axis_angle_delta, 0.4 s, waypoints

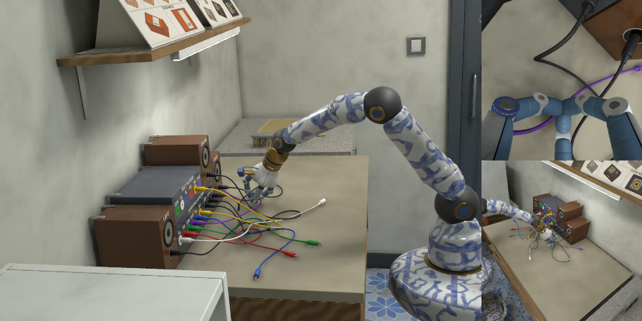R 669 -77 27, 53 -16 -83, 15 -95 28, 0, tips 0 -6 134, 5 3 135, -6 6 134. Base. Camera 76 1474 687, 35 -89 -30, -93 -34 -8

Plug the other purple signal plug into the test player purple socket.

position: 0.0 0.0 0.4; thumb: 0.0 0.8 -0.5; index: -0.8 -0.6 -0.8; middle: 0.9 -0.7 -0.7
base: 0.0 0.1 0.0
